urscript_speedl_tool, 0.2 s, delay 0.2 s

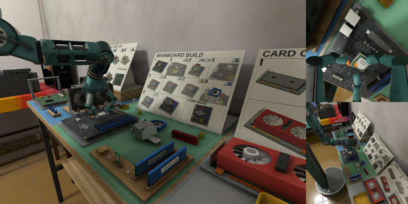R -229 226 615, 0 100 0, 80 0 -60, 49, tips 0 -33 137, 28 16 137, -28 16 137. Base. Camera 1060, -1 29 96, 100 2 0

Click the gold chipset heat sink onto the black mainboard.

speedl(in_tool([-0.003, 0.003, -0.044, 0.00, 0.00, 0.00]), a=5)
rq_move(171)
set_thumb([0.000, 0.000, 0.000])
set_index([-0.006, -0.001, -0.002])
set_middle([0.000, 0.000, 0.000])
set_base([0.000, 0.000, 0.00])
